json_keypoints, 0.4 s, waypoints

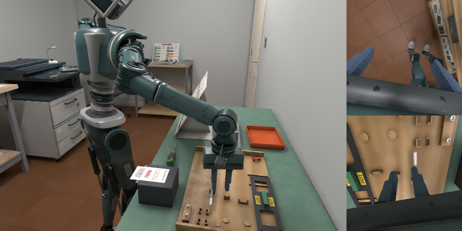R 35 -742 78, 1 0 -100, -75 67 0, 27. L 367 328 270, 0 0 -100, 0 -100 0, 110. Base. Camera -447 -1125 532, 58 73 -35, 78 -62 -1
{"right": {"points": [34.9, -742.2, 198.1, 53.1, -757.5, 78.1, 17.8, -726.0, 78.1]}, "left": {"points": [366.7, 328.0, 390.1, 367.0, 262.7, 270.3, 367.0, 392.7, 270.0]}, "base": [0.0, 0.0, 0.000]}

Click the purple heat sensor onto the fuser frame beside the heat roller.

{"right": {"points": [4.5, -767.5, 175.0, 19.8, -785.7, 55.1, -11.3, -750.1, 55.0]}, "left": {"points": [367.0, 327.8, 390.4, 367.3, 262.6, 270.5, 367.2, 392.6, 270.3]}, "base": [0.1, 0.1, 0.000]}
